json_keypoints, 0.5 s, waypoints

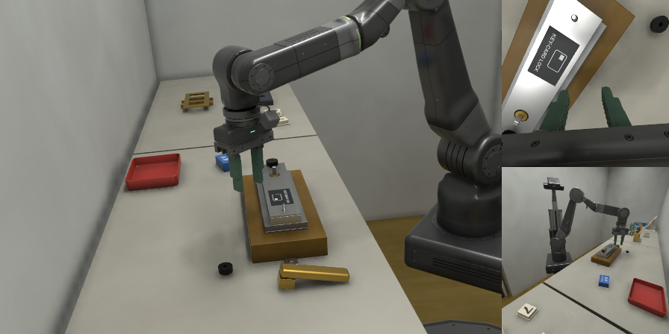R 356 450 964, 0 0 -100, 18 98 0, 41. Base. Camera -263 1185 1394, 59 -71 -39, -79 -61 -9
{"arm": {"points": [356.4, 449.2, 1083.7, 350.7, 419.8, 963.6, 361.9, 479.7, 963.8]}, "base": [0.0, 0.0, 0.000]}

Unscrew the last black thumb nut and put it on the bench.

{"arm": {"points": [387.0, 361.1, 1101.3, 357.7, 352.7, 981.3, 416.2, 369.7, 981.2]}}
